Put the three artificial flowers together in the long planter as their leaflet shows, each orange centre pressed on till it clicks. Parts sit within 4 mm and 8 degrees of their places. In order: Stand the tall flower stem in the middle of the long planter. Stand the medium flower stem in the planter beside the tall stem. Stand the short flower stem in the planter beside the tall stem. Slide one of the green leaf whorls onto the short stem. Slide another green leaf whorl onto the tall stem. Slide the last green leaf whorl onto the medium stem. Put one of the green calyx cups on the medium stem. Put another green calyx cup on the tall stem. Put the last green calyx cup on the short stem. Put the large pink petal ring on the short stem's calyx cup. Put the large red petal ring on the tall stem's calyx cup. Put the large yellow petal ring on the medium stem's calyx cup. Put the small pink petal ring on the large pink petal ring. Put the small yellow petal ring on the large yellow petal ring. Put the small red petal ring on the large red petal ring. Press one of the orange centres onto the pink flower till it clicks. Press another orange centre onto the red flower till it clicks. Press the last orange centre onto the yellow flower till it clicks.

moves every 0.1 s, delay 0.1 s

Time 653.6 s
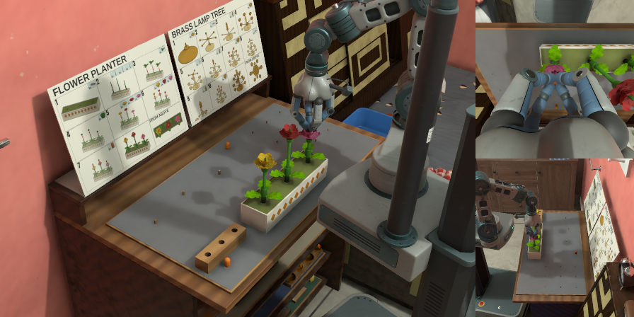C534 R552724618499600500401499484006t500489655i512500655m500514656r487500656e613624600

R501499500
R501497500
R501495500
R500496500
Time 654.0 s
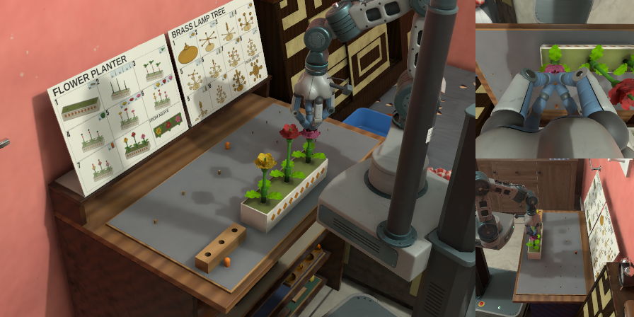C534 R553723618500600500401500484006t500489655i512500655m500514656r487500656e613624599

hold
hold
R500499500
R500500500
R500502500
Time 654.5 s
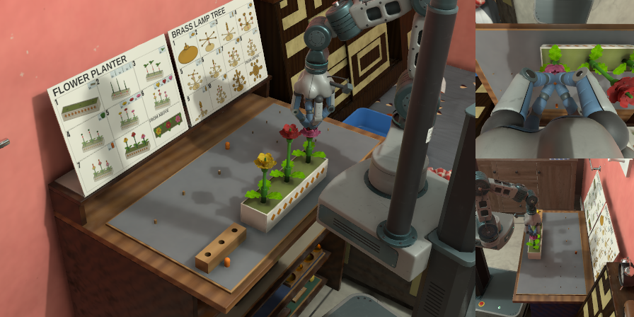C534 R553723618500600500401500484006t500489655i512500655m500514656r487500656e614624599

R500505500
hold
hold
hold
